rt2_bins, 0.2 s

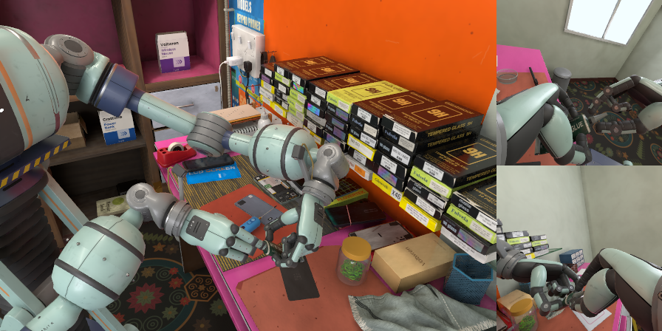R 534 103 191, 64 46 -62, 75 -56 36, 5, tips 16 32 124, 16 61 125, 7 44 70, -10 40 63. L 554 118 161, -68 -34 -65, -54 83 13, 18, tips 17 -24 107, 17 -68 108, 6 -45 63, -10 -43 55. Camera 687 -360 671, -29 79 -53, 94 34 0

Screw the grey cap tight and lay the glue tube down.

0 129 129 127 128 128 128 240 128 128 128 128 128 128 128 128 129 128 128 128 128 128 128 128 128 128 247 128 128 128 128 128 128 128 128 128 128 128 128
